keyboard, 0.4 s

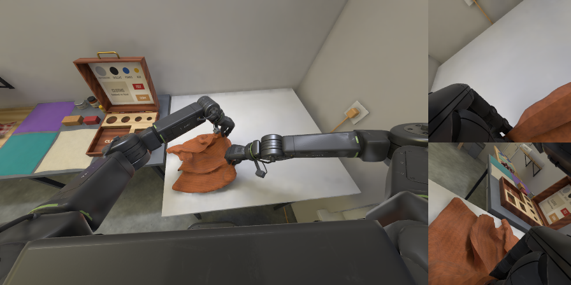R 68 545 260, -11 99 4, -94 -11 32, 1, tips 11 29 106, 14 43 105, 4 42 107, -11 40 103, -24 40 91. L 53 545 408, -10 99 -4, -91 -11 -39, 1, tips 13 -28 105, 20 -42 105, 3 -42 106, -11 -39 102, -23 -40 92. Base. Head -3 56. Camera 1450, 0 83 55, 100 0 0

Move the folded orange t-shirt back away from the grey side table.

R> d30 f32 w4 e2 j1 x1 L> d30 f31 w3 k1 q1 j1 x1
